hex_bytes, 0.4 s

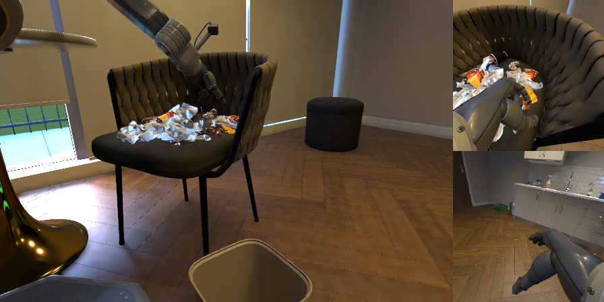R 162 -117 340, 50 83 23, 72 -25 -65, 96, tips 15 -12 123, 21 106 124, 4 106 125, -13 107 122, -28 104 102. L -18 107 819, 58 81 6, 19 -6 -98, 23, tips 15 -20 124, 15 -74 126, 6 -44 74, -10 -40 66, -21 -39 59. Camera 678, -1 31 95, 100 2 0

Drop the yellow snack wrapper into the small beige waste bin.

80080080080080080000080080080080080080080080080080080080080080080080B4B4A0988C7C8877C1E800800800800800800800800800800800800800800800
